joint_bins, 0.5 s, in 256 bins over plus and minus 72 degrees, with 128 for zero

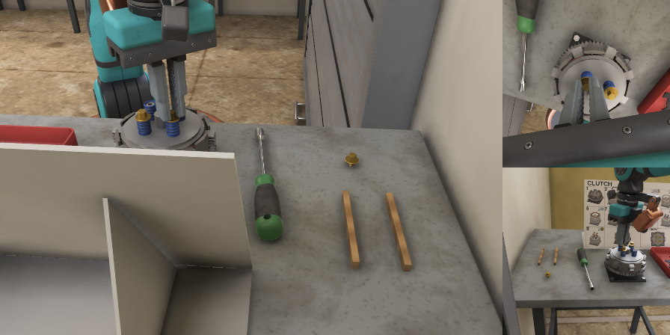R joints -21 -3 108 0 75 169, 580 200 114, 0 0 -100, 53 -85 0, 9. Camera 1064 284 391, -79 2 -61, 3 100 0

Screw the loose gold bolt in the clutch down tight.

128 128 128 128 128 125 55
